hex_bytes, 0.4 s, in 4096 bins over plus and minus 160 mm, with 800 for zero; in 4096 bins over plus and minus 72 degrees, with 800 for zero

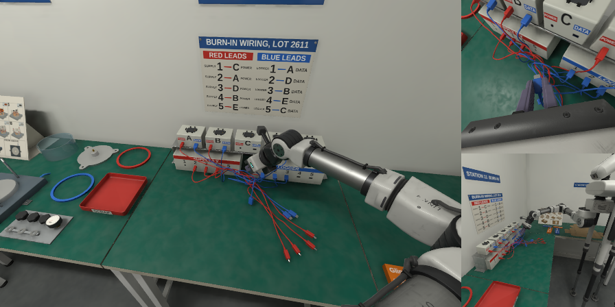R 74 495 541, -33 80 49, 82 -1 57, 16. Base. Head 7 39. Camera 658, 0 63 78, 100 0 0

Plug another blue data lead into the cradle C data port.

94997086D5CE8D5A86FFF800800800800800
